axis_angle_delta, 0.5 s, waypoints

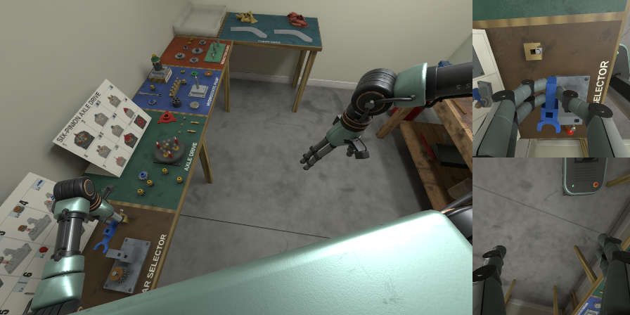R 368 -365 397, 0 0 -100, 0 100 0, 126, tips 0 -75 146, 12 74 147, -12 74 147. L 440 372 144, -6 5 -100, -48 -88 -1, 7, tips 0 12 144, 12 -12 146, -12 -13 147. Base. Camera 123 -18 884, 54 -14 -83, -25 -97 0

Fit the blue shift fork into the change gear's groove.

right position: 0.0 0.0 0.0; rotation: 0.32 -0.95 0.01 0.1
left position: 0.8 -4.9 -3.5; rotation: 0.15 -0.18 0.97 5.7; gripper: 0.0; thumb: 0.0 -2.8 -1.6; index: 0.0 2.3 -1.2; middle: 0.0 2.5 -1.2
base: 0.0 0.0 0.0
